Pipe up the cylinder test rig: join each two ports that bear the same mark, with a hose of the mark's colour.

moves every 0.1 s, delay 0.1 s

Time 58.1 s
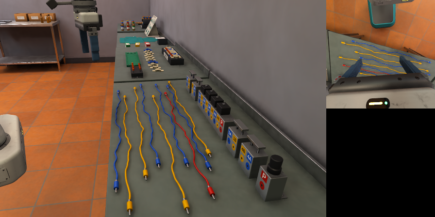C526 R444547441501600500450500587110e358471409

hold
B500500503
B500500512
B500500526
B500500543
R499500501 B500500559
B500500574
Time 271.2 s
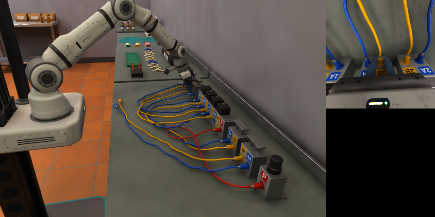C526 R540624561533594505484500599024e458514514

R491489499
R485481498500498500500
R479476497500495500500
R472478495500490500500
R467484493500485500500
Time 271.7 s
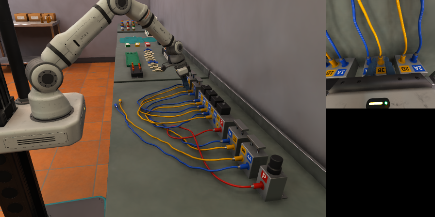C526 R534617560533594507481500598024e453508512

R463492492500481500500
R462496493500480500500
R462499493500481501500
R462499492500481501500
R462500492500481501500
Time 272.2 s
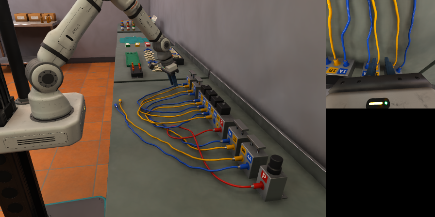C526 R516613556530594516452500588024e443495505

R462500492500480500500
R462500493500480500500
R462500492500480500500
R462499492500480501500
R462499492500480501500
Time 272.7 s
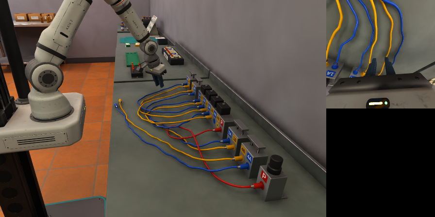C526 R496613552523594526425501566024e434487500

R462500493501480501500
R462500493501480500500
R462499492500480500500
R462499492500481500500
R462501492500481501500
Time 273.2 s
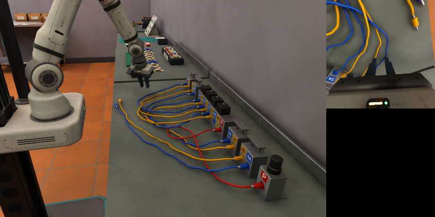C526 R477612547513594532407500536024e427482495

R462501492500480500500
R463502492500480500500
R464504493500481500500
R468507494500483501500
R473509494500485501500
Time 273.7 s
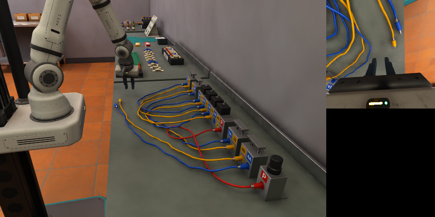C526 R457614543501594534400501503024e420479492

R479511495500488500500
R483513496500490500500
R488513498500494500500
R492511498500497500500
R496507499
